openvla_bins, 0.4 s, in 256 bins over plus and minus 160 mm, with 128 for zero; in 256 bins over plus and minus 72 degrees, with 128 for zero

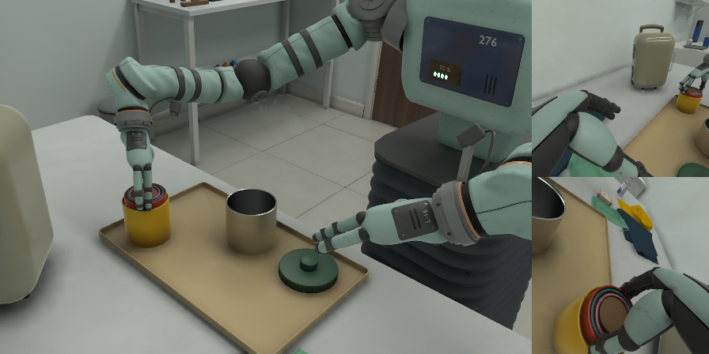R -219 28 904, -3 87 50, 19 49 -85, 68, tips 13 0 105, 17 81 107, 4 80 105. L 110 67 595, -27 28 92, 93 -16 32, 81, tips 13 10 103, 18 -89 104, 3 -90 105. Base. Camera 573, 3 -87 -49

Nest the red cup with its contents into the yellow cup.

129 128 127 128 128 128 168 128 128 128 128 128 128 128 128 128 128 128 128 128 128 128 255 128 128 128 128 128 128 128 128 128 128 128 128
